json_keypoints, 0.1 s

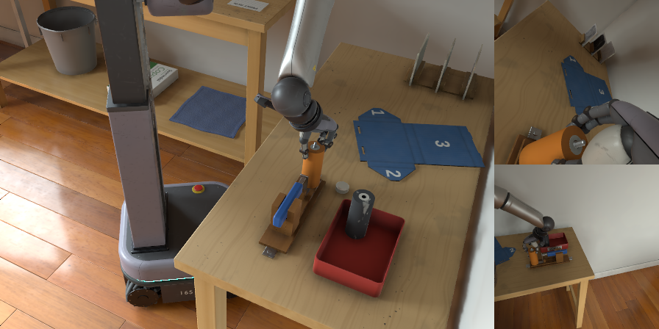R 303 -447 108, 0 0 -100, 87 50 0, 33, tips 12 14 104, 20 59 105, 5 60 105, -9 36 47. Base. Camera 37 -1233 773, 12 74 -66, 99 -13 3
{"arm": {"points": [302.7, -447.3, 228.4, 279.8, -460.4, 108.4, 325.5, -434.0, 108.4], "thumb": [12.3, 14.3, 104.3], "index": [20.4, 59.0, 105.3], "middle": [5.1, 60.5, 105.0], "ring": [-8.6, 35.6, 46.7]}, "base": [0.0, 0.0, 0.000]}

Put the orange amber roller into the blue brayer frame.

{"arm": {"points": [302.1, -447.6, 227.6, 285.7, -457.1, 107.6, 318.6, -438.1, 107.6], "thumb": [14.3, 30.3, 101.3], "index": [18.4, 51.0, 103.3], "middle": [5.1, 52.5, 103.0], "ring": [-8.6, 35.3, 47.4]}}
